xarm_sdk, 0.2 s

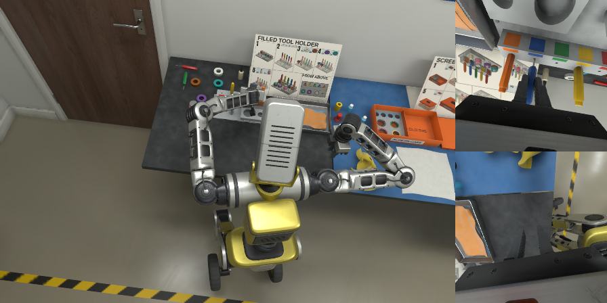R 208 -325 182, 0 0 -100, -100 7 0, 25. L 624 -67 107, 71 -23 -67, 31 95 0, 15. Base. Camera -417 274 1387, 48 -12 -87, -13 -99 6
right.set_servo_cartesian([208.2, -325.3, 182.2, 179.9, 0.1, -93.9])
right.set_gripper_position(190)
left.set_servo_cartesian([623.5, -66.5, 106.5, 179.6, 48.1, 161.9])
left.set_gripper_position(112)
base.move(0.0, 0.0, 0.0)

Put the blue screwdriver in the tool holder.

left.set_servo_cartesian([623.6, -66.5, 102.7, 179.7, 48.1, 161.9])
left.set_gripper_position(0)
